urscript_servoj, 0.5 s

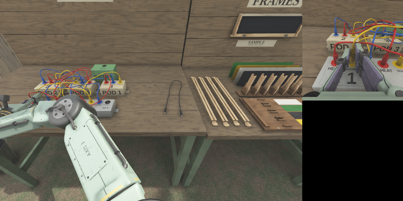R joints -33 99 -113 66 29 -91 -75, 753 573 84, 98 1 -18, 1 -100 4, 11. Torso joints 612. Base. Head 0 40. Camera 240 0 501, 77 0 -64, 0 -100 0
servoj([-0.5746, 1.7213, -1.9648, 1.1586, 0.4996, -1.5966, -1.3105])
rq_move(232)
set_torso([0.612])
set_base([0.000, 0.000, 0.0000])
set_head([-0.0004, 0.6997])

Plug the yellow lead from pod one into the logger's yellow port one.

servoj([-0.5710, 1.6870, -1.9540, 1.1431, 0.5092, -1.5712, -1.3094])
rq_move(255)
set_base([0.000, 0.000, 0.0001])
